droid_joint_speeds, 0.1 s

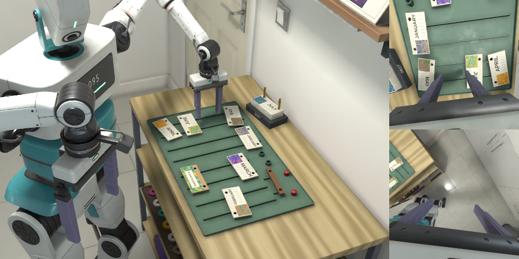R joints -12 127 32 104 -51 95 -150, 372 -347 405, 0 0 -100, 0 -100 0, 128. L joints 28 106 -64 116 -93 52 152, 262 506 57, 1 1 -100, -69 -73 -1, 68. Torso joints 392. Base. Camera 837 -897 1149, -32 72 -61, 91 41 0

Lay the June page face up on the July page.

[0.01, 0.00, 0.00, 0.01, 0.00, 0.00, 0.00, 0.00, -0.16, 0.30, -0.40, 0.66, -0.60, -0.51, 0.55, 0.47, 0.000, 0.000, 0.000, 0.00]
